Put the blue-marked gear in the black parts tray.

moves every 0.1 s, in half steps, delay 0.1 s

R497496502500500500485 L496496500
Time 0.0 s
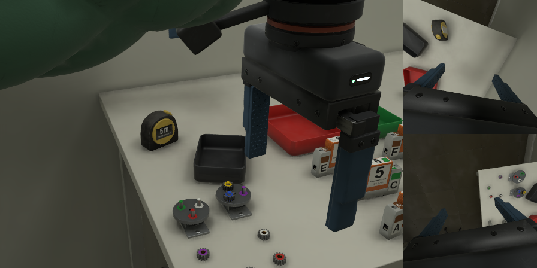C528 R522554325500600500456500590110e434499233 L482558475500600500456500590110e364546458

R496500509500496500500
R493504520500490500470
R489512541500484500500 L498498501
R488518563500480500485
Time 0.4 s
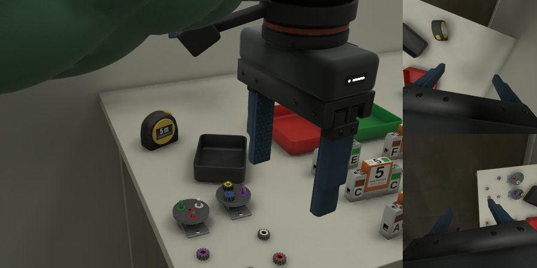C528 R521555328500600500452500588080e434499234 L482558475500600500456500590110e364546458

R485526582499478498500
R481530592499478498485
R480536597500478500500 L497496502
R482538596500478500485
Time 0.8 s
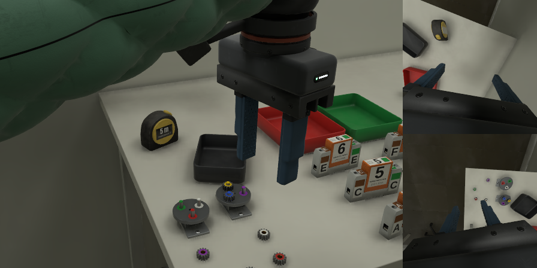C528 R518562346500600500439500579050e438506245 L482558475500600500457500590110e364546458

R480540597502476499500
R481542592502478499497 L497498499
R481548592500478500500
R482554589499478498500e517528585
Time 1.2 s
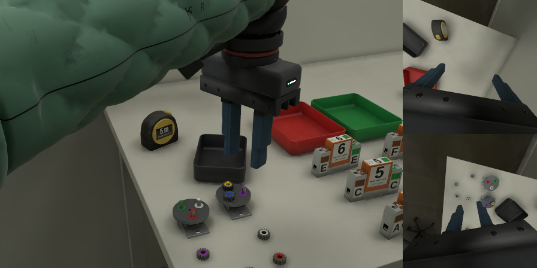C528 R515571366499600500426500567031e442513260 L482558475500600500456500590110e364546458

R485556578501478497500
R487558561502478499500
R490552538500480500500
R493540520500484500500
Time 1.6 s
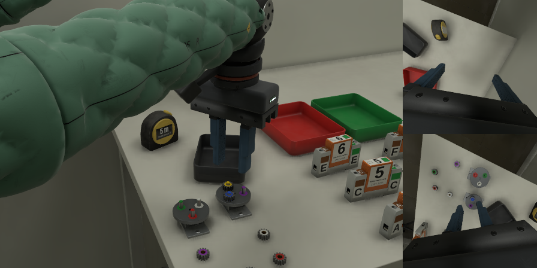C528 R512585381500600500416500554031e444519273 L482558475500600500456500590110e364546458

R497522506502490499500 L497496499
hold
R497496502
hold
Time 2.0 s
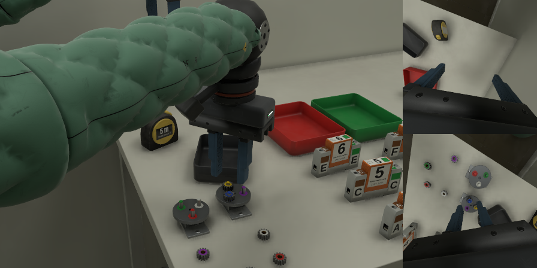C528 R512589383500600500413500549031e443521276 L482558475500600500456500590110e364546457

hold
R498496501
hold
R497492502
L497496502
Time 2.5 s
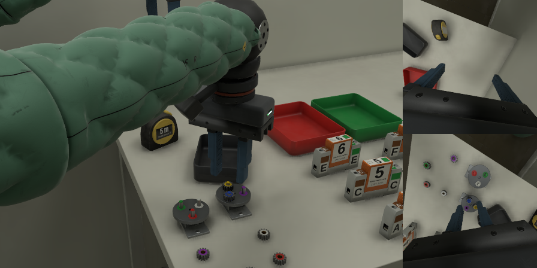C528 R512589383500600501413500549031e443521276 L482558475500600500456500590110e364546457

hold
R497496499
hold
R497498499
R497510499
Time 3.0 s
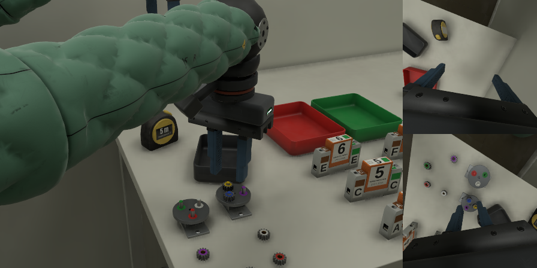C528 R512589383500600501413500549031e443520276 L482558475500600500456500590110e364546458

R499522498
R499532498499498498500
R499534498
R499528498
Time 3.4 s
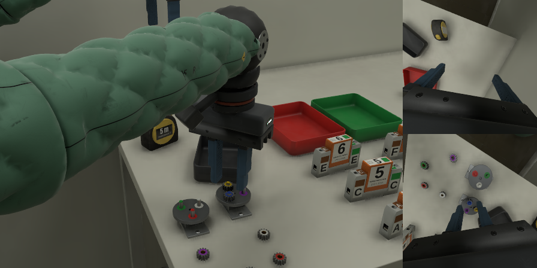C528 R512593383500600500413500549031e443522277 L482558475500600500456500590110e364546458

R497520499
hold
hold
R498496501
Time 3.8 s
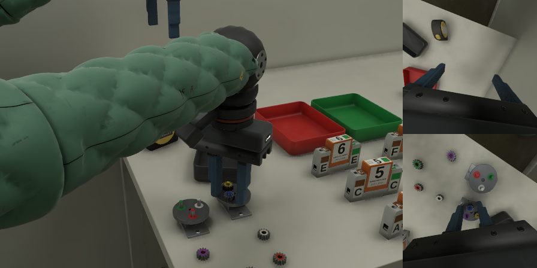C528 R512599382500600500412500548031e442524278 L482558475500600500456500590110e364546458

R498498501498502501468
hold
R498496501500500500500
hold
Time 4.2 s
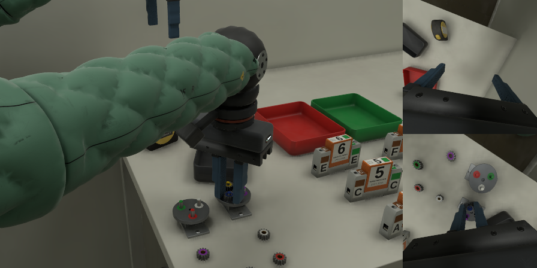C528 R512599382500600500413500549017e442524279 L482558475500600500456500590110e364546458

hold
hold
R497484499
R498470501
R498456504
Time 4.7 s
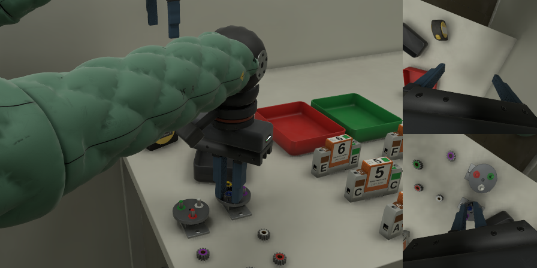C528 R512598382500600500413500549016e442523278 L482558475500600500456500590110e364546458

R496450514
R494458545
R494470577e522496578
R492482597
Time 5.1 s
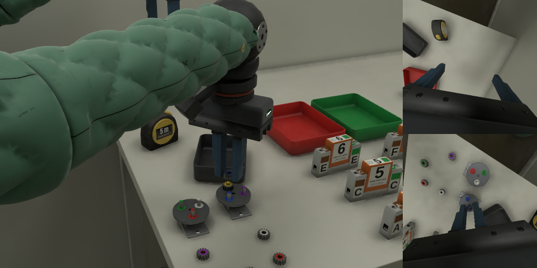C528 R512589387500600500413500549016e444522280 L482557475500600500456500590110e364546458

R493490603
R491502596
R493506583
R494514554 L496496498
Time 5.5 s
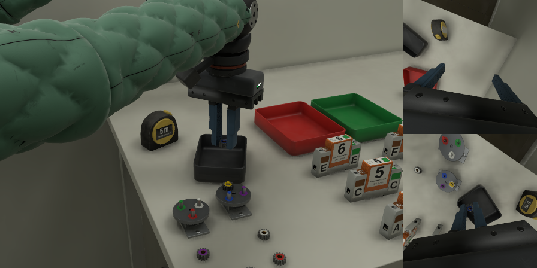C528 R511588408500600500413500549016e447522298 L482558475500600500457500590110e364546458

R495518528
R495512512
hold
hold
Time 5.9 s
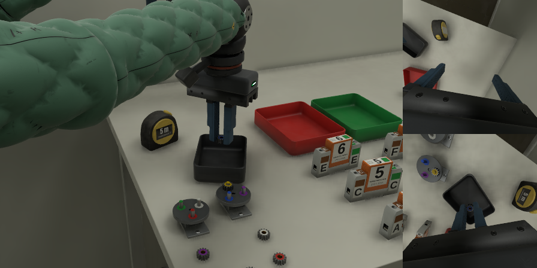C528 R511592415500600500413500549016e446523306 L482558475500600500456500590110e364547457

R497498502
hold
hold
R497512499 L498496501
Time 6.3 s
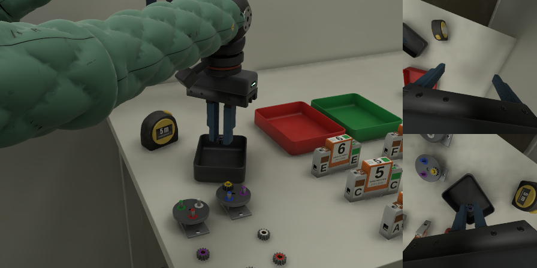C528 R510592416500600500413500549016e446524306 L482558475500600500456500590110e364546457

R497530499
R497542499
R498542501
R498534501
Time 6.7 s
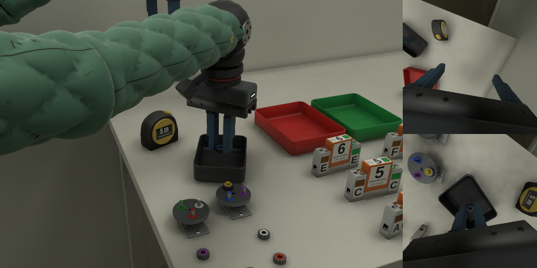C528 R510598416500600500413500549016e445525308 L482558475500600500456500590110e364546457

R498522501
hold
R496500500
hold
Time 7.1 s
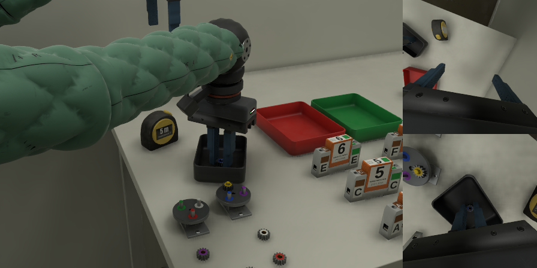C528 R511604416500600500413500549016e444527309 L482558475500600500456500590110e364546457

hold
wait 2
R498498501500500500519
hold
hold
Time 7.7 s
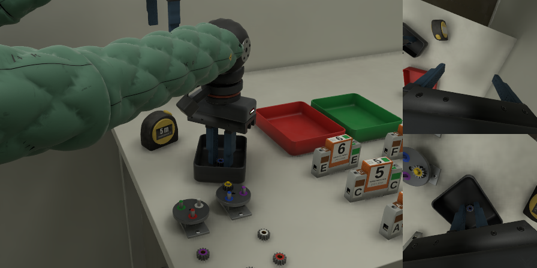C528 R510604416500600500413500549031e444527309 L482558475500600500456500590110e364546457

hold
R497486499
R497472499
R497452499e514482508
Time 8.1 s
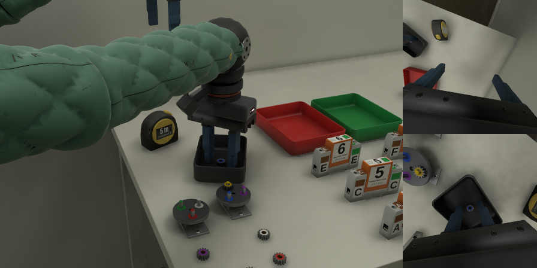C528 R510603415500600500413500549035e444527309 L482558475500600500456500590110e364546457

R498430501
R498414501
R497408502
R496420500
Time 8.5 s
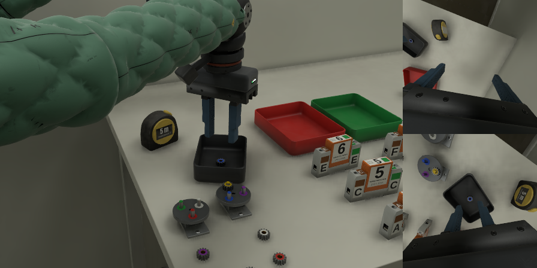C528 R510588416500600500413500549035e447523306 L482558475500600500456500590110e364546457

R498442501
R498466501
hold
hold
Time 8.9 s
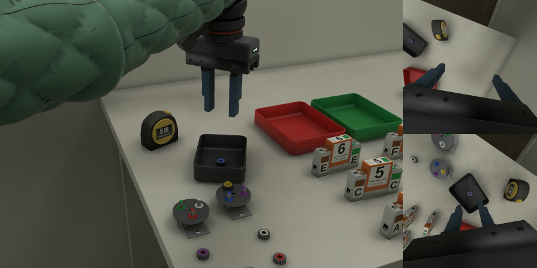C528 R510578415500600500413500549035e449519304 L482558475500600500456500590110e364546457

R498496501
hold
hold
hold
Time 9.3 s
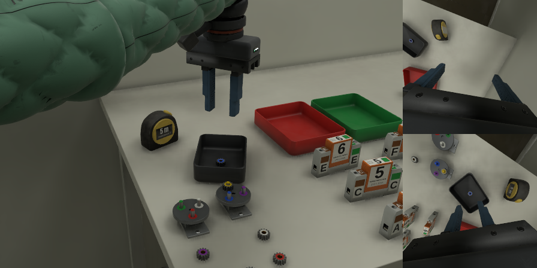C528 R511578415500600500413500549035e449519304 L482558475500600500456500590110e364546457

hold
hold
hold
hold
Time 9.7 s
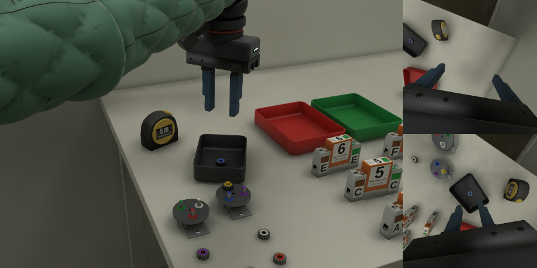C528 R511578415500600500413500549035e449519304 L482558475500600500456500590110e364546457

hold
hold
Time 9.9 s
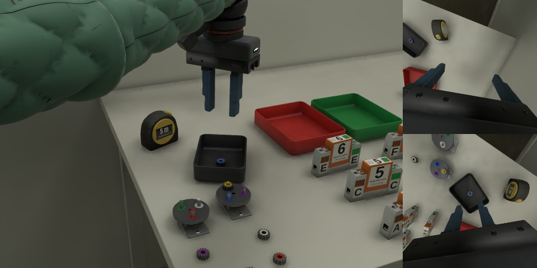C528 R511578415500600500413500549035e449519304 L482558475500600500456500590110e364546457

hold
hold
hold
hold
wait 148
done
